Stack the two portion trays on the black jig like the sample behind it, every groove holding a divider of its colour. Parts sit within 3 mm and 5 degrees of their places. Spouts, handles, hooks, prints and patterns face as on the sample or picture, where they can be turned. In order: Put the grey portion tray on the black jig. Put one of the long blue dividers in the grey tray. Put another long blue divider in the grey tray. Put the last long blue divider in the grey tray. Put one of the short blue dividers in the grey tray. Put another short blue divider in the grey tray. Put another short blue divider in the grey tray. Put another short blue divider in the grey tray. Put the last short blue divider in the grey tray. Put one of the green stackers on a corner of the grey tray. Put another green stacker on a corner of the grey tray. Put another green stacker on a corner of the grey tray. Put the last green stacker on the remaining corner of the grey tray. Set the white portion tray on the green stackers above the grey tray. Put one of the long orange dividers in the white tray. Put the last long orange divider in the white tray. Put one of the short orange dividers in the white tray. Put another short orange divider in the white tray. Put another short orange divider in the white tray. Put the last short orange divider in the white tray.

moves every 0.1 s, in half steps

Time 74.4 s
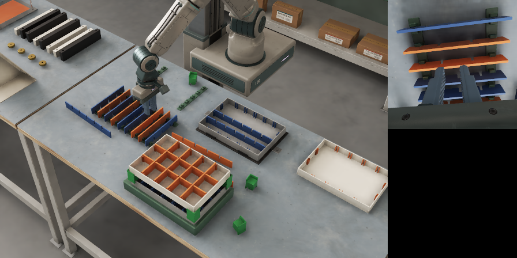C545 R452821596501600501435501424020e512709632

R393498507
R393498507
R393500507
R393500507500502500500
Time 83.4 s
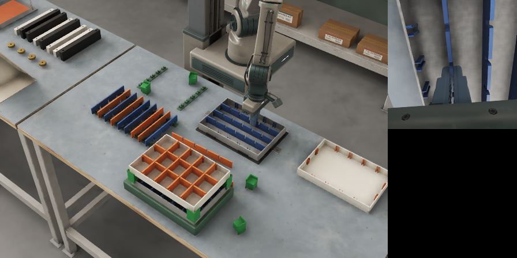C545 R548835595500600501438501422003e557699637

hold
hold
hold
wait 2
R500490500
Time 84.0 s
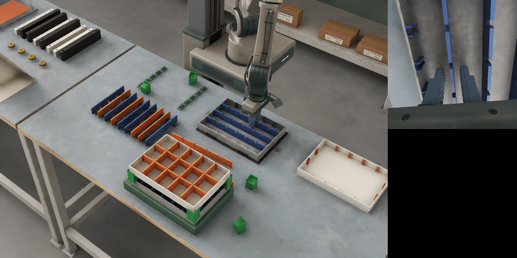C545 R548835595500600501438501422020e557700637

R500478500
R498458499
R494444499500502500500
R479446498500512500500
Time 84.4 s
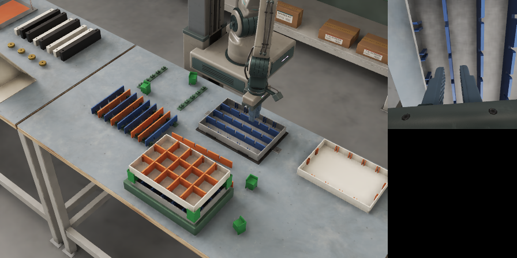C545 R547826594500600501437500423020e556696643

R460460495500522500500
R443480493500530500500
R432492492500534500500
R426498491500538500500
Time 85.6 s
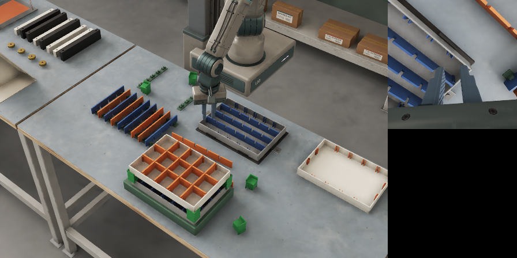C545 R505821588500600501401500489020e545699636

R426498491500538500500
R429498490500538500500
R427498489500538500500
R428498492499538502500
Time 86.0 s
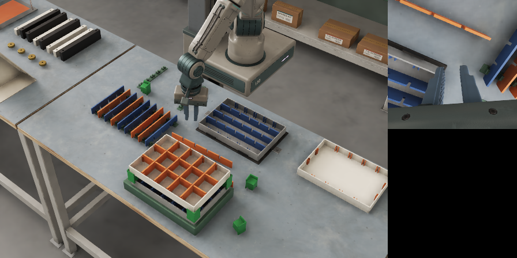C545 R490820586500600501401500517020e540703630

R426498491499538502500
R426496491500538500500
R426496491500536500500
R426498491499536502500
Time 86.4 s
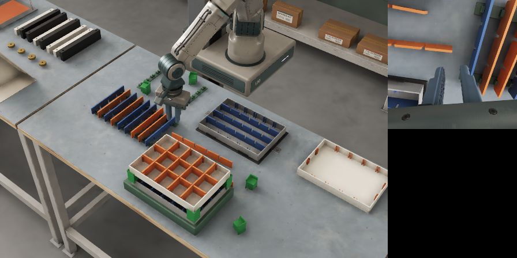C545 R474820584500600501409500542020e533708624

R430500491497536501500
R438508493498534499500
R449518494500528500500
R469526495500516500500e484530474
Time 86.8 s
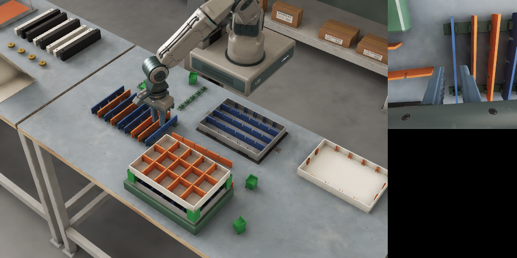C545 R462822582500600500421500561020e527715619

R488526498
R498518499
R500510500499500502500
hold
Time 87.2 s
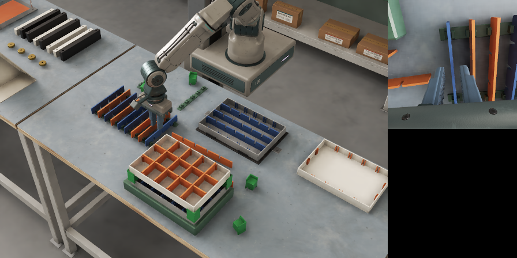C545 R461826582500600500422500562020e526718616

hold
hold
R500506500
R501514498499500497500
R501526498
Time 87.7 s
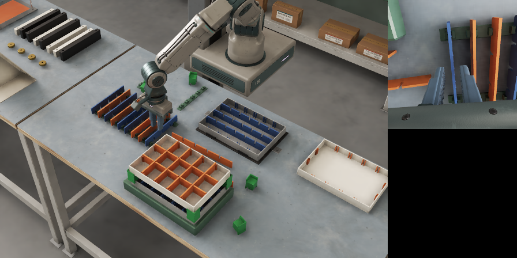C545 R461827581501600500422501562020e525718616

R501532498499500497500
R503536499
R500536500
R500530500
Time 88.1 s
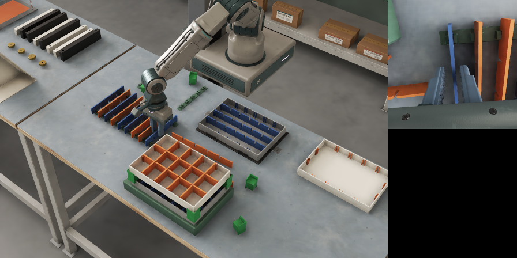C545 R462834581502600499422502562020e523722613

R500518500
R500508500
hold
hold
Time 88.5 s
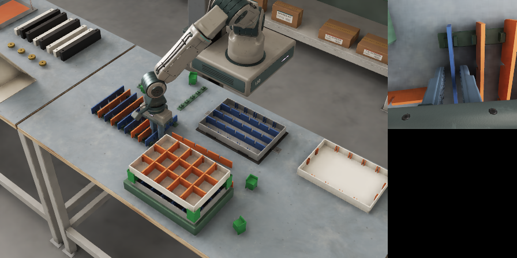C545 R462837581502600499422502562020e522723612

R500500500500500500480
hold
hold
R503500499
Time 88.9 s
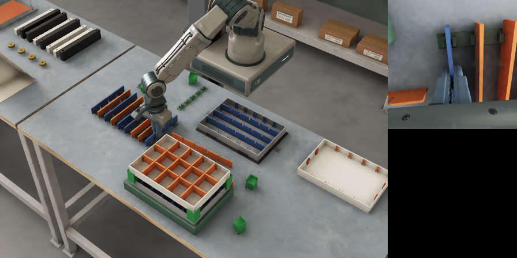C545 R461837581502600499422502562003e522723612

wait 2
R503492499
R503484499
R503474499
R503468499498500499500
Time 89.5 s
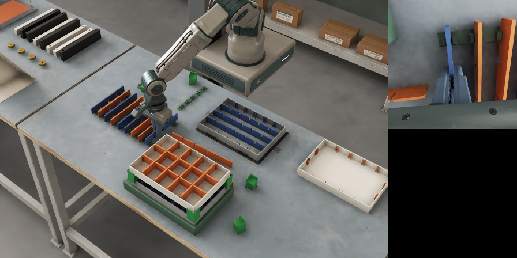C545 R461835581502600500422501562003e523722613

R505452498
R512442504
R531448509
R556464518
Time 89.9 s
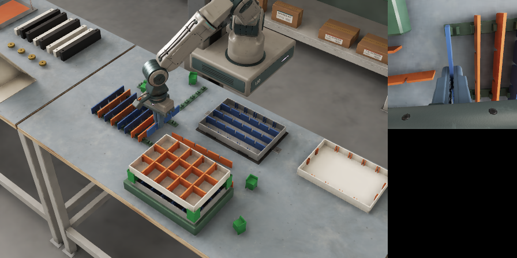C545 R465824582502600499422502562003e527715618

R583480523
R601488527502500501500
R609490529
R608490531
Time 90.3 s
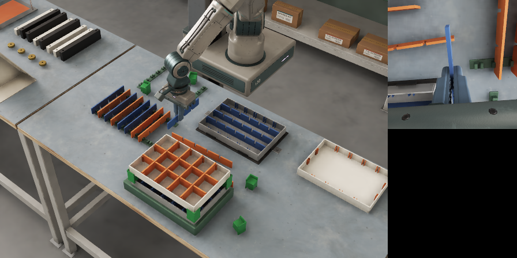C545 R484821588501600499422501562003e539706626

R608490531
R608490531
R603490526502500501500e556470554
R595494525e549478548
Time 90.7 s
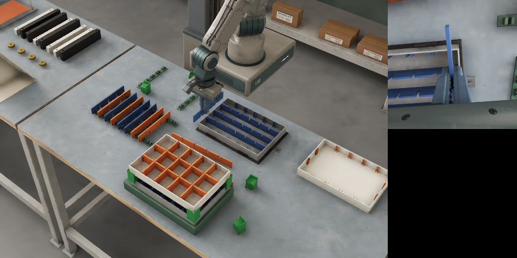C545 R506819594500600500422501562003e551698638

R573508520
R549520514
R526526507
R511524501
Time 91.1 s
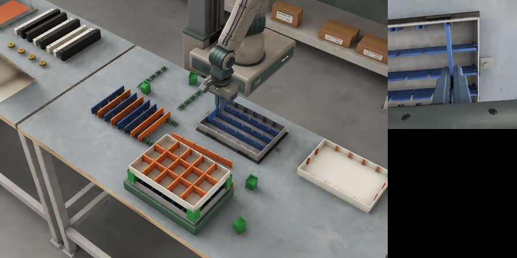C545 R517822598500600500422500562003e555697642

R502516501
hold
R500502500
hold
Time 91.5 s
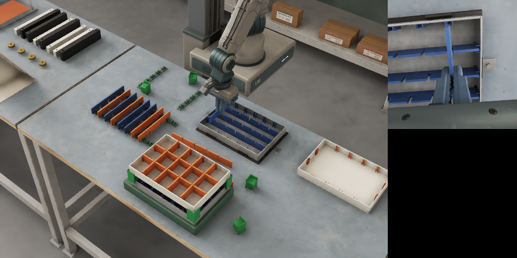C545 R518824598500600500422500562003e555698640

hold
hold
R498506499
R498512499
R498516499
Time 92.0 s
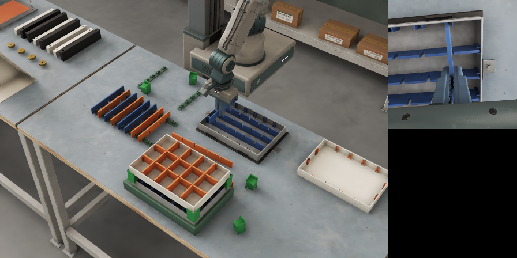C545 R517825598500600500422500562003e555698639

R500516500
R500516500
R500518500
R500520500
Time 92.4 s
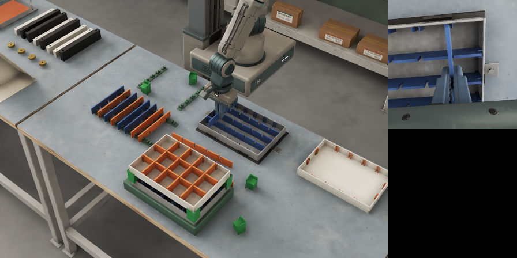C545 R517829598500600500422500562003e554700636

R500522500
R500522500
R500522500
R500518500
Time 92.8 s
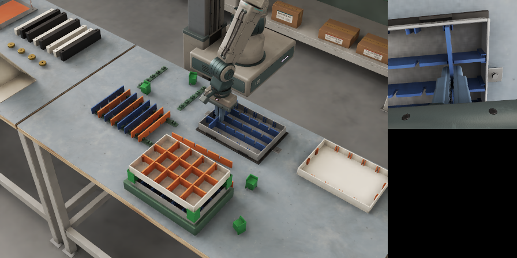C545 R517833598500600500422500562003e553702632

R500514500
R500508500
hold
hold
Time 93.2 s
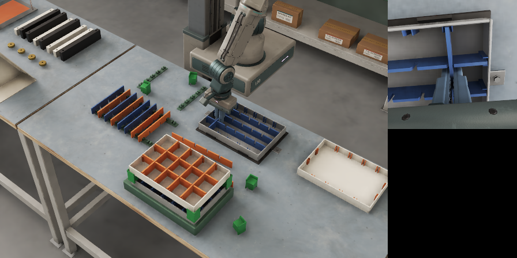C545 R517835598500600500422500562003e552703631

R501500498500500500517
hold
R500500500
hold
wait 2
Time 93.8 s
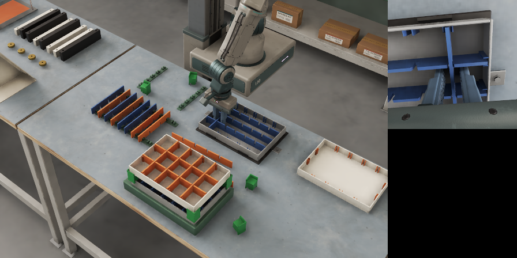C545 R517835598500600500422500562020e553703630

R500490500
R500478500
R500458500
R493442501
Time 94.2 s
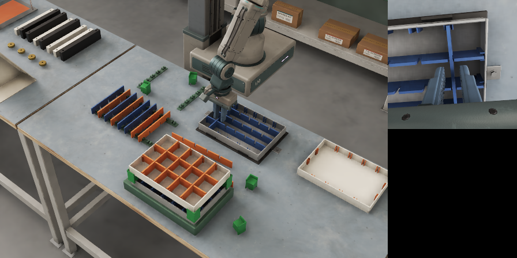C545 R517829597500600500422500562020e554701634

R476446503
R453460507
R425480511
R405490514
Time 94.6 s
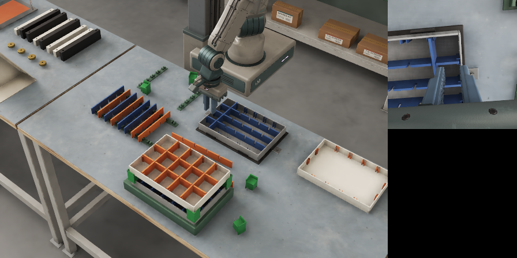C545 R506822599501600500422500562020e551698639

R392496516
R391496516
R388496516
R390496517
